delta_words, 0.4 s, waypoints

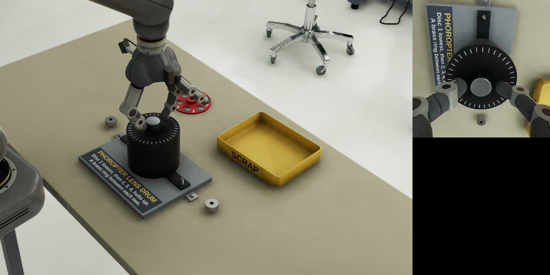R -90 902 1203, 0 100 0, 76 0 65, 42, tips 0 -33 176, 30 122 159, 0 32 178, -30 122 159. Camera 1043, 2 62 78, 100 -3 0

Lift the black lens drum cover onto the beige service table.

R down 3 tipaway 0 close 1t500502500i500503497m500498500r500503497
